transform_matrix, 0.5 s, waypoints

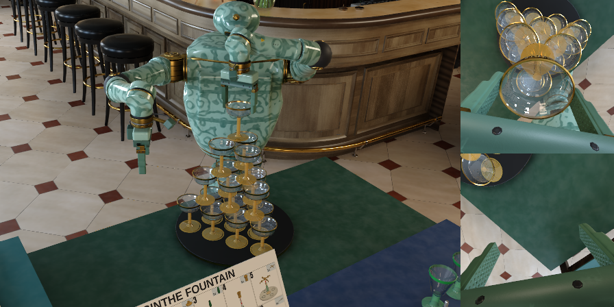R 590 -298 369, 0 -1 -100, 100 2 0, 110. L 445 -5 487, 1 3 -100, -50 -87 -3, 89. Base. Camera 1974 -118 1136, -88 5 -47, 4 100 3
right matrix: -0.020 1.000 -0.003 0.590 1.000 0.020 -0.006 -0.298 -0.006 -0.003 -1.000 0.369; gripper: 0.110
left matrix: 0.868 -0.497 0.006 0.445 -0.497 -0.867 0.028 -0.005 -0.008 -0.027 -1.000 0.487; gripper: 0.089
base: 0.000 0.000 0.000

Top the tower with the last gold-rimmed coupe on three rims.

right matrix: -0.020 1.000 0.001 0.590 1.000 0.020 -0.005 -0.298 -0.005 0.001 -1.000 0.403
left matrix: 0.868 -0.497 0.006 0.444 -0.497 -0.867 0.028 -0.005 -0.008 -0.027 -1.000 0.486; gripper: 0.084
